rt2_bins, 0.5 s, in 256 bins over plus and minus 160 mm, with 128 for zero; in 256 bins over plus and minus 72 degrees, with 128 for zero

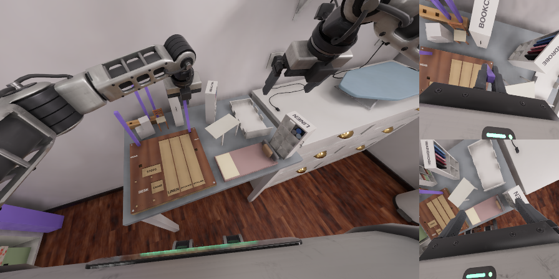R 436 -250 317, 34 0 -94, 0 -100 0, 110. L 559 52 198, 35 9 -93, 25 -97 0, 11. Base. Head -5 53. Camera 114 -6 539, 60 -5 -80, -9 -100 0

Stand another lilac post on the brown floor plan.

0 128 128 128 128 128 128 0 128 128 115 128 128 128 254 128 128 128 128 128
